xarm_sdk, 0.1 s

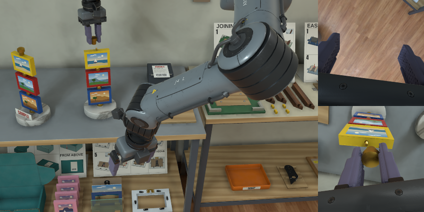R 538 -178 339, 0 0 -100, 78 62 0, 27. L 287 374 243, 22 -27 -94, -78 -62 0, 94. Base. Camera 140 1102 953, 8 -82 -57, -99 -13 4
right.set_servo_cartesian([538.1, -178.2, 339.4, 179.8, 0.0, 128.5])
right.set_gripper_position(243)
left.set_servo_cartesian([287.2, 373.6, 243.1, -179.8, -20.1, -51.4])
left.set_gripper_position(850)
base.move(0.0, 0.0, 0.0)

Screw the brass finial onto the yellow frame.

right.set_servo_cartesian([533.0, -179.5, 333.7, 179.8, 0.0, 128.3])
right.set_gripper_position(0)
left.set_servo_cartesian([287.2, 373.5, 243.1, -179.8, -20.1, -51.4])
base.move(0.0, 0.1, 0.0)
